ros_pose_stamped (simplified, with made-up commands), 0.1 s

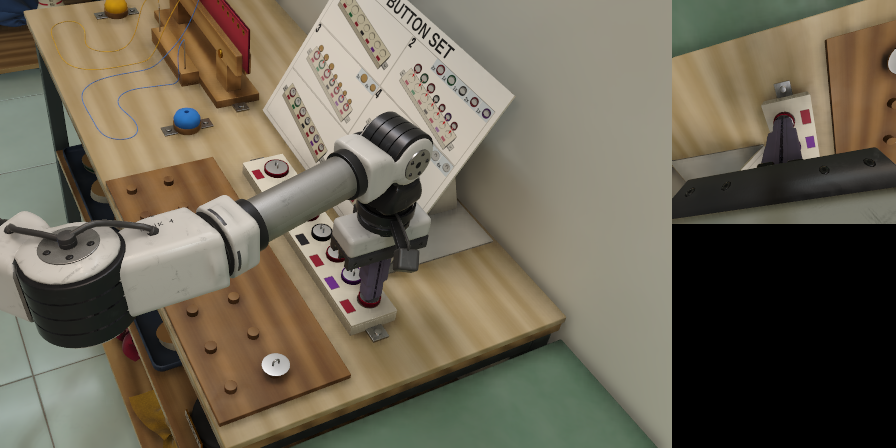R 845 28 44, 1 0 -100, -90 -44 -1, 1. Camera 716 -664 774, 8 74 -67, 100 -2 10
pose: {position: {x: 0.8445, y: 0.0284, z: 0.0437}, orientation: {x: -0.849, y: 0.528, z: -0.002, w: 0.004}}
gripper: {position: 0.0013}

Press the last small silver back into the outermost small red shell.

pose: {position: {x: 0.8443, y: 0.0282, z: 0.0465}, orientation: {x: -0.849, y: 0.528, z: -0.003, w: 0.005}}
gripper: {position: 0.0003}
